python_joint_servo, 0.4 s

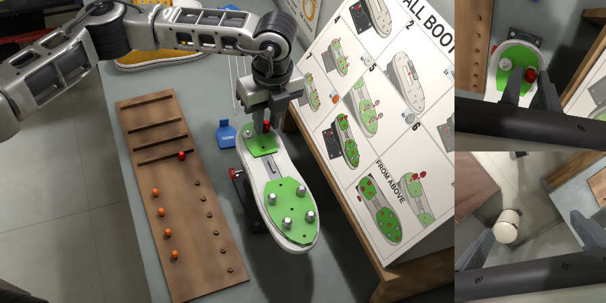R joints 127 34 -89 111 -53 99 -100, 321 -98 355, 0 0 -100, 0 100 0, 110. L joints 89 60 -81 72 -93 98 130, 498 432 181, 0 0 -100, 88 47 0, 23. Torso joints 357. Base. Camera 474 -176 873, -5 61 -79, 100 9 0
right.servo_j([2.220, 0.598, -1.552, 1.930, -0.927, 1.727, -1.750])
right.gripper.move(0.110)
left.servo_j([1.560, 1.053, -1.421, 1.263, -1.618, 1.704, 2.271])
left.gripper.move(0.023)
torso.move(0.357)
base.move(0.000, 0.000, 0.000)

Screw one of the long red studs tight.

left.servo_j([1.572, 1.054, -1.441, 1.265, -1.610, 1.695, 2.901])
left.gripper.move(0.009)
